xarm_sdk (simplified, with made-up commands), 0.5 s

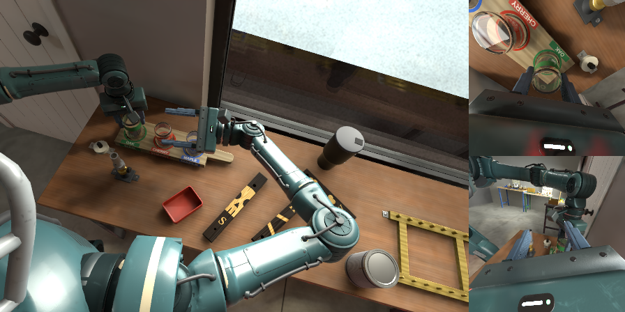R 418 -170 214, 0 100 -1, 94 0 34, 67. L 502 -37 85, 0 0 -100, -35 94 0, 51. Base. Camera 65 -269 783, 45 -11 -89, 4 -99 14
right.set_servo_cartesian([418.2, -169.9, 213.7, 91.6, -70.2, 178.5])
right.set_gripper_position(521)
left.set_servo_cartesian([502.0, -37.3, 85.4, -179.9, 0.0, -159.8])
left.set_gripper_position(393)
base.move(0.0, 0.0, 0.0)

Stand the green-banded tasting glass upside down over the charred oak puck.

right.set_servo_cartesian([418.1, -169.9, 213.7, 91.2, -70.2, 179.0])
left.set_servo_cartesian([502.0, -36.9, 74.9, -179.8, 0.0, -159.8])
left.set_gripper_position(368)
base.move(-0.1, -0.2, 0.0)
